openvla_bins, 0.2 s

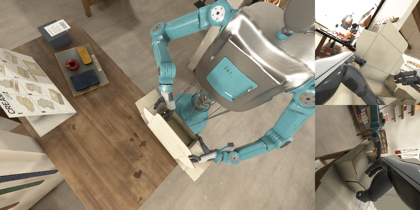R 14 41 785, -52 60 61, 63 75 -20, 57, tips 15 11 124, 21 83 125, 4 83 125. L 160 196 768, -74 -62 28, 66 -56 50, 96, tips 15 20 118, 21 -113 121, 4 -115 121. Base. Camera 822, 16 -34 -93

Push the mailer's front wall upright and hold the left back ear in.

129 114 122 130 151 133 153 128 128 128 128 128 128 128 128 128 128 128 128 128 128 128 255 128 128 128 128 128 128 128 128 128 128 128 128
